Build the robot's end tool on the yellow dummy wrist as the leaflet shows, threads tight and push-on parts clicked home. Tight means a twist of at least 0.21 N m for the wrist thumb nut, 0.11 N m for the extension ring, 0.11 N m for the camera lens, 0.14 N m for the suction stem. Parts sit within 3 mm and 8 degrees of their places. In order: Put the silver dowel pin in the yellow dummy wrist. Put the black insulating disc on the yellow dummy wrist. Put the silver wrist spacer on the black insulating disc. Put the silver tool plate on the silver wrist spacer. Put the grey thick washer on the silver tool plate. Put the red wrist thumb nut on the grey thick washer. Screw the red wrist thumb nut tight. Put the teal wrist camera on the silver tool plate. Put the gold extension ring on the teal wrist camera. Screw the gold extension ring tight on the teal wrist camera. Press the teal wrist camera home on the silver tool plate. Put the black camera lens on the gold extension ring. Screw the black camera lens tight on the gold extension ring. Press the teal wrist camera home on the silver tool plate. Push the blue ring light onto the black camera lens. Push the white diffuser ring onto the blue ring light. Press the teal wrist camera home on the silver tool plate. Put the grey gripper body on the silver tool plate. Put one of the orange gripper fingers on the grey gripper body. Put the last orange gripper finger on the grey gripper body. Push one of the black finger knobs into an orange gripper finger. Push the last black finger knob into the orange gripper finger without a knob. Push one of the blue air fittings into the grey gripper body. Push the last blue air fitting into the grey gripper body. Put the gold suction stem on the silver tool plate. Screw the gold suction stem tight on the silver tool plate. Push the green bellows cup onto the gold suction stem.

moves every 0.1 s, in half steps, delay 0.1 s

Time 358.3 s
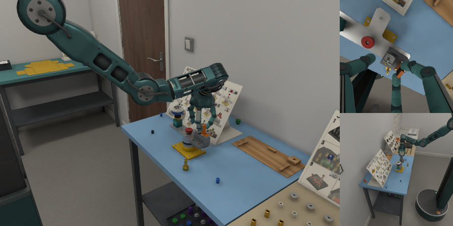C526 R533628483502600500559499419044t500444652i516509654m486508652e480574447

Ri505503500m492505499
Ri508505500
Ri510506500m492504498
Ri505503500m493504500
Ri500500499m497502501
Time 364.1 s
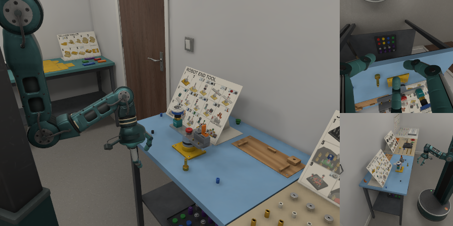C526 R469641460512591539490462592054t500444652i522513653m478513652e402599424

B492499577
B492499574
B492499570
B493499564
B494499559
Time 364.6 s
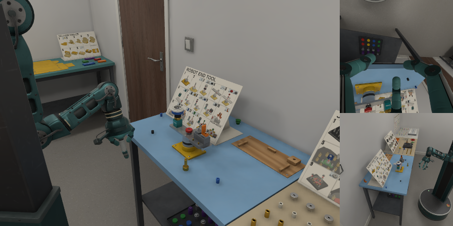C526 R449641473500591541463462584054t500444652i522513653m478513652e397599420

B495500552
B496500545
B496500537
R502500500 B497500530
B498500521
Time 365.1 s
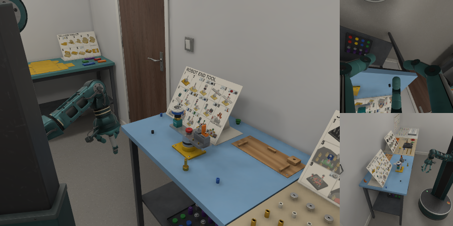C526 R438641477493591541450462578054t500444652i522513653m478513652e394599417

B499500512
B501500504
B506500501
B513500503
B521500506
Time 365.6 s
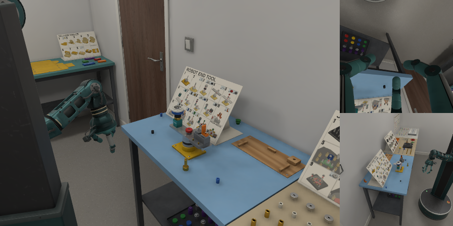C526 R435641480492591541448461576054t500444652i522513653m478513652e393599419

B529500509
R500502506498500500500 B536500511
B542500513
B548501515
B554501516
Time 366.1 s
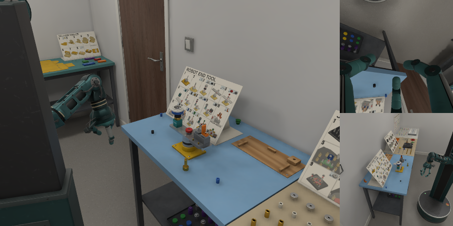C526 R429641499490591540445462575054t500444652i522513653m478513652e389599439

R498500500 B559501515
B563501516
B567501518
B569501518
B571501519
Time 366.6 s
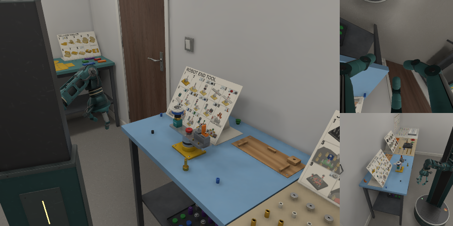C526 R415641534488591539441462571054t500444652i522513653m478513652e379599472

B572501520
B571501520
B571501519
B569501519
B566501518
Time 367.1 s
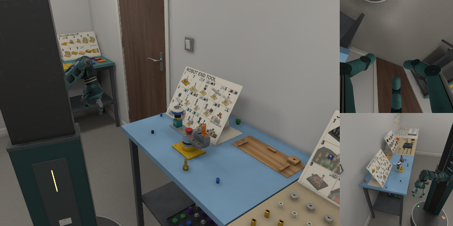C526 R397641572485591538436462566054t500444652i522513653m478513652e365599508

B562501517
B558501515
B553501514
B548501513
B541501511
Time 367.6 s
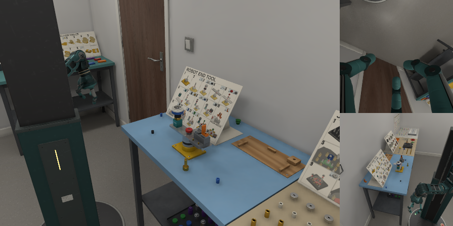C526 R380641603483591537432462562054t500444652i522513653m478513652e353599536

B534501508
B527500505
B520500504
B512500503
hold
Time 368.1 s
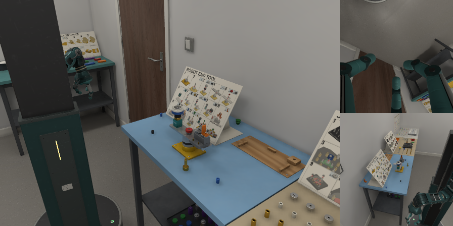C526 R371642618482591536430462560054t500444652i522513653m478513652e347599548

B503500496
B506500490
B510500484
B514500477
B519500471
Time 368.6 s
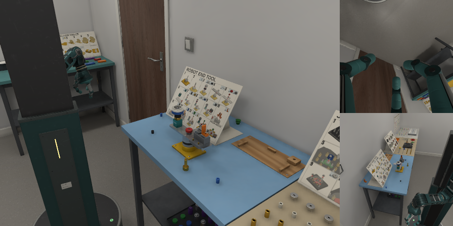C526 R373641620483591537432462562054t500444652i522513653m478513652e346599552

B523500465
R500500502 B527499459
B530499453
B533499449
B537498444
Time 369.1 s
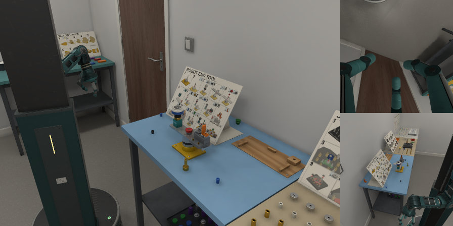C526 R380641630488591539442462572054t500444652i522513653m478513652e343599567

B540498438
B543498436
R502500501 B546497432
B548497427
B549496424
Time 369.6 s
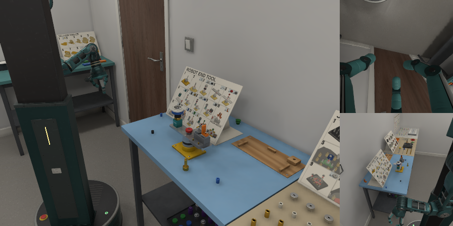C526 R395641643498591541461462584054t500444652i522513653m478513652e345599592

B551496422
B553496421
B555496419
R502502500 B555495417
B556495416
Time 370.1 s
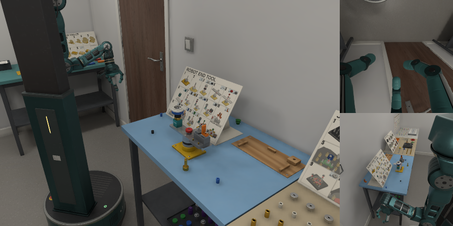C526 R418641654511591540488462592054t500444652i522513653m478513652e355599621

B557495416
R502500500 B556495417
B556495417
B555495418
B554495419
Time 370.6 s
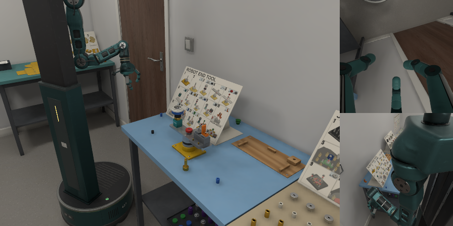C526 R445641657523591534518462591054t500444652i522513653m478513652e374599646

B553496421
B552496425
B549496427
B547496429
B545496434
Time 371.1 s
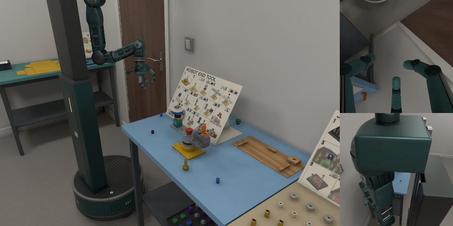C526 R471641652532591525546462580054t500444652i522513653m478513652e398599663

B542497438
B539497442
B536497446
B533498452
R500500500 B529498459
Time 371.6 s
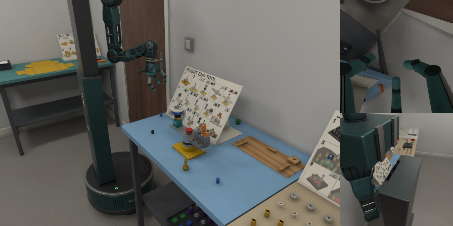C526 R488641644537591517563462568054t500444652i522513653m478513652e418599670

B526498464
B522498470
B518499477
B514499482
B510499486
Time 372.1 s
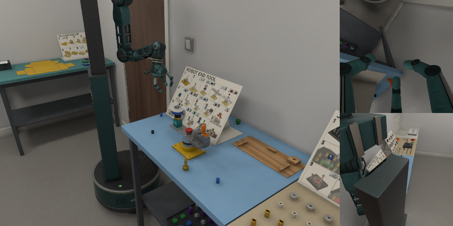C526 R496642638539591513570462561054t500444652i522513653m478513652e430599672

R498498500 B505499492
hold
hold
R498500500
hold
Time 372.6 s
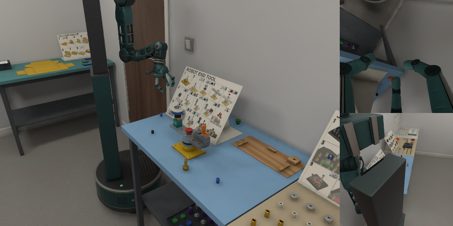C526 R497641638539591512571462560054t500444652i522513653m478513652e432599673

hold
hold
hold
hold
B501500503
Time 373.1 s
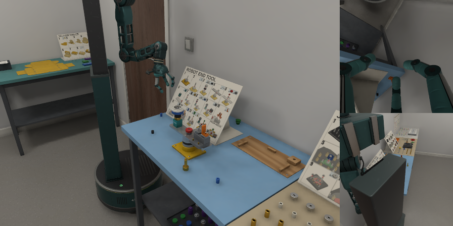C526 R497641637539591512571462559054t500444652i522513653m478513652e432599672

B505500514
B512500532
B518501551
R505502505 B520501562
B520501562
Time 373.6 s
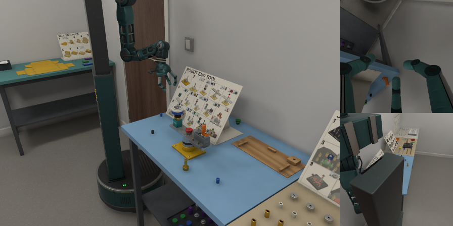C526 R506641649537591517564462567054t500444652i522513653m478513652e437599676

B516501551
B510501534
hold
R497498495
hold
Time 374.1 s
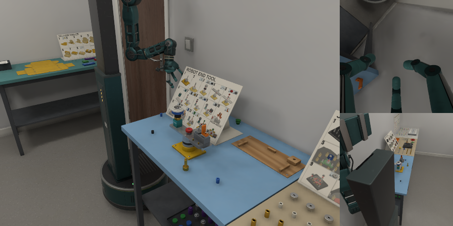C526 R511641660535591520556462573054t500444652i522513653m478513652e440599680

hold
hold
hold
hold
hold
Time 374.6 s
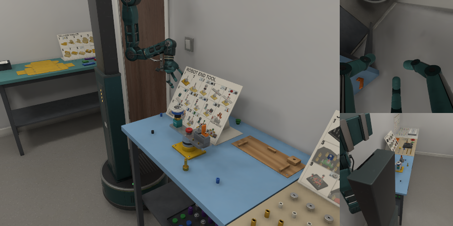C526 R512641660536591520557462573054t500444652i522513653m478513652e440599680

R519486487500502498500
R543476475499504496500
R565482463499508496500
R579496455502512500500
R586506449503516505500
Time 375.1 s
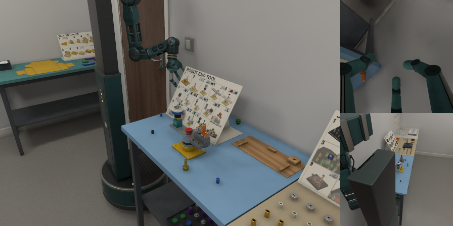C526 R522638653539590518559461570054t500444652i522513653m478513652e453599675

R583514446506520509500
R575520446510524514500
R566524444511526518500
R556526438508522516500
R547530432507516511500
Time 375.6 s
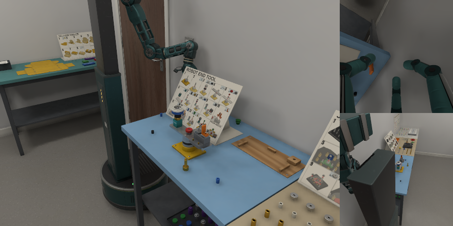C526 R544644636530593519578464552054t500444652i522513653m478513652e480589662

R529532427503510505500
R508532428
R500532442
R496530462
R497518482
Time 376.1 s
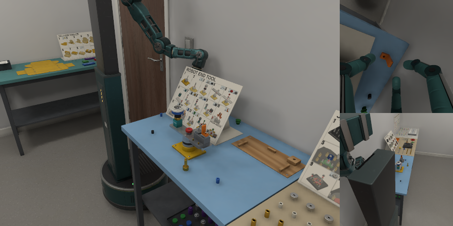C526 R547652621529594520581465548054t500444652i522513653m478513652e489580651

hold
hold
hold
R500518502500498502500
R502536501500494502500
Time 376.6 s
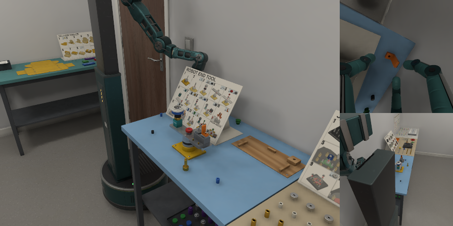C526 R547655619528594519581466548054t500444652i522513653m478513652e490579650

R502538501
R500532502
R500518502
R500504500
hold
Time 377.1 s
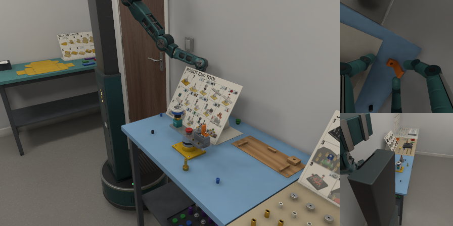C526 R548661620527594520580466550054t500444652i522513653m478513652e493576649

hold
Rt500499501i492495500m508495501
hold
Rm507496500
hold
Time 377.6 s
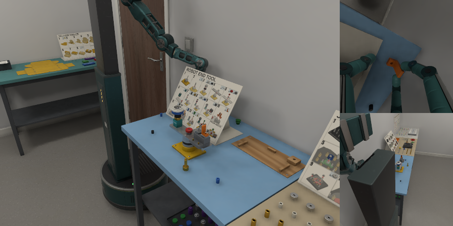C526 R548661620527594520580466550044t500444653i516509653m484509653e493576649

Ri496498498m505497498
Rt500498499i494497497m507496497
Rt500498498i492496496m509495496
Ri491495496m510494496
Rt500500499i490494495m511494495
Rt500501501m512493495
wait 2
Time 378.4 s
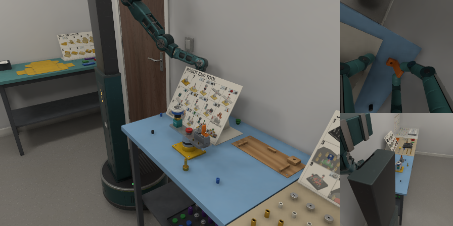C526 R548661620528594520580466550044t500443652i515509653m486508653e493576649

R500480502
R500456508
R498436525
R493430545500498500500
R478436561500496498500
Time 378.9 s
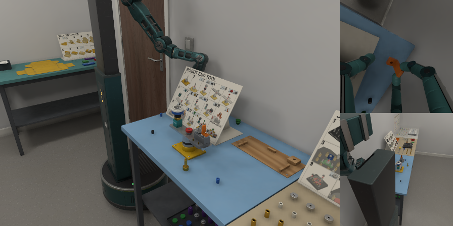C526 R547649624528594520580466550043t500444652i515509653m486508653e488583654

R463448567497492497500
R450466562494486491500
R440480557490480486500
R429490553490480486500
R420496551492482492500
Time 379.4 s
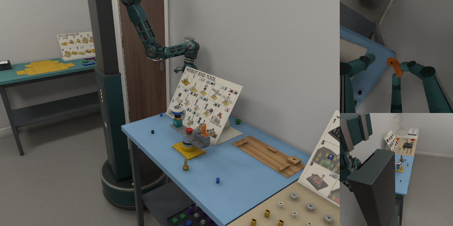C526 R535641639533593517570464561043t500444652i515509653m486508653e467595668

R416500550495486495500
R415500546497488497500
R413502541498492500500
R412504535500494502500
R416506528503498503500
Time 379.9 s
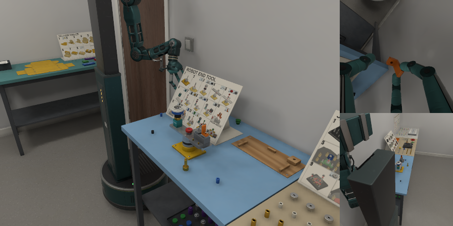C526 R512640652534593516562465570043t500444652i515509653m486508653e442599679

R425508521503500505500
R442514515503502505500
R459518510503502505500
R479514507
hold
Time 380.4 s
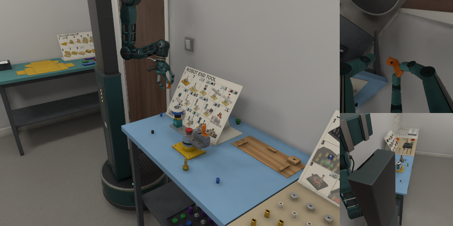C526 R496644656531593519564465569043t500444652i515509653m486508653e431598685

hold
hold
B497500502
B490500508
B479500517
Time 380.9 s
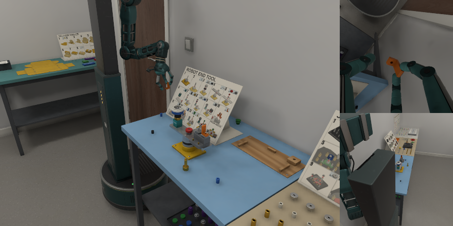C526 R495644656530594519564466569043t500444652i515509653m486508653e429598684

B467499529
B457498541
B449497547
B442496550
B437496552
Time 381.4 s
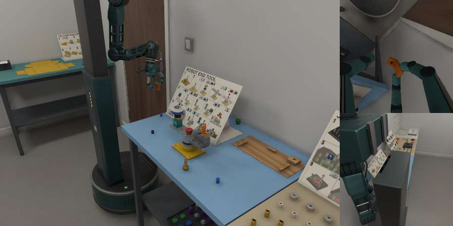C526 R475644652528593522555466576043t500444652i515509653m486508653e407598672

B434495553
B434495553
B435495550
B438495546
B443496541
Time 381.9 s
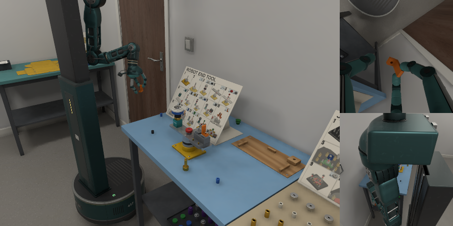C526 R447644642523593527540465585043t500444652i515509653m486508653e377598649

B450496533
B458497527
B469497518
B480498510
B491498503
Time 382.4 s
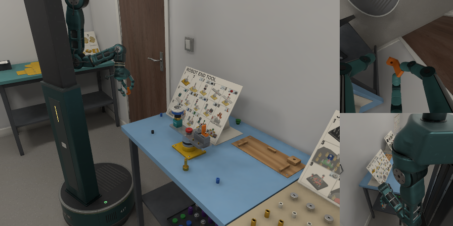C526 R433644633521593530531465588043t500444652i515509653m486508653e362598634

B496498503
B495498510
B490498519
B484498525
B479497530
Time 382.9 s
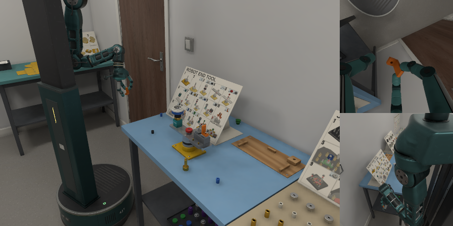C526 R429644634518594531525466591043t500444652i515509653m486508653e359598630

B474497534
B470497537
B466497541
B462497546
B459497551
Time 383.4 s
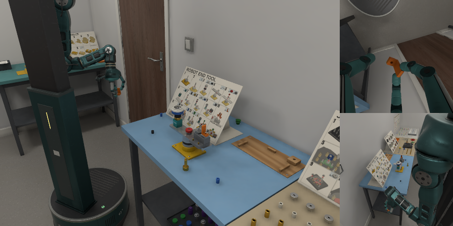C526 R416644632512594533509466594043t500444652i515509653m486508653e347598614

B456497557
B453497562
R500500500 B450497567
B449497570
B447497574
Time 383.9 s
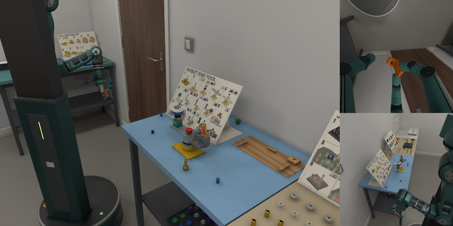C526 R397644622503593535484466592043t500444652i515509653m486508653e336598587

B446497577
B445496579
B445496580
B446496579
B447496578
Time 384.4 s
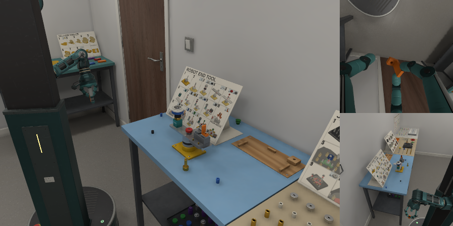C526 R378644603491593535453465581043t500444652i515509653m486508653e332598553

B447497577
B449497574
B451497573
B453497571
B455497566
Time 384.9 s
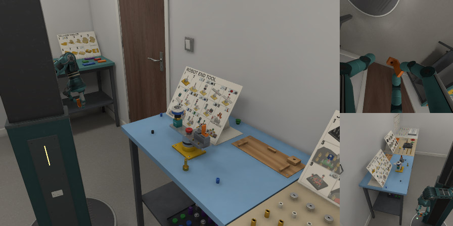C526 R368644584482593531432465565043t500444652i515509653m486508653e338598523

B458498561
B462498555
B466498551
B470499545
B474499537
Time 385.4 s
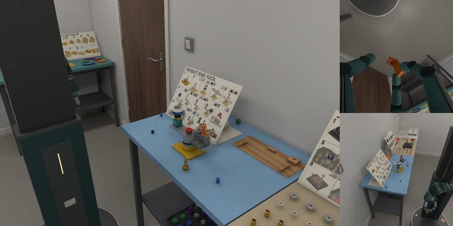C526 R365644569476593526421465550043t500444652i515509653m486508653e348598502

R500500502 B479499531
B483499525
B488499518
B493500511
B497500504
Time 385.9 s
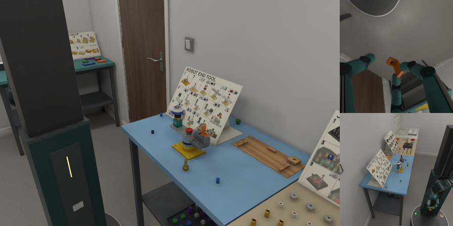C526 R365644564474593525417465545043t500444652i515509653m486508653e354598494

B495500496
B489500486
B482500473
B474501460
R507498494 B467501448
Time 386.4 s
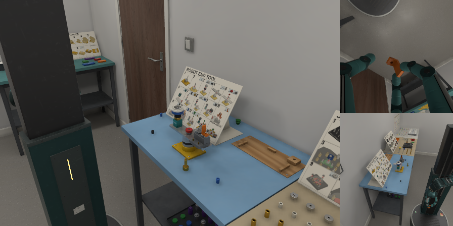C526 R376644558477594526421466551043t500444652i515509653m486508653e359598490

R505498497 B461502439
B457503431
B452504425
R500500498 B449504421
B446505419
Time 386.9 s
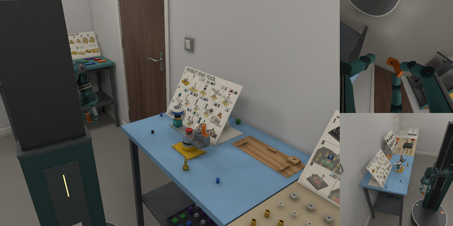C526 R405644537483593531435466568043t500444652i515509653m486508653e373598473

B445505418
B445505419
B447505422
R498500500500502498500 B449505425
B453504432
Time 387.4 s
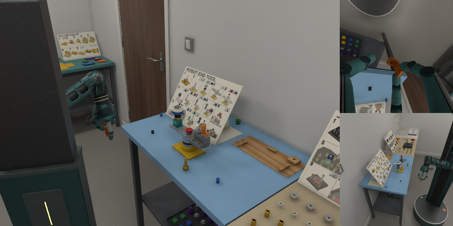C526 R433644500493593535459465584043t500444652i515509653m486508653e383598450

B457504439
B461503446
R499500502 B468503456
B475502466
R497500505 B482502477
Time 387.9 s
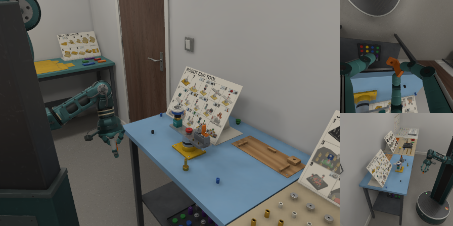C526 R445644472501593536476465591043t500444652i515509653m486508653e386598432

B489501486
R500500506500498500500 B496501493
B500501491
B501501482
B500501470
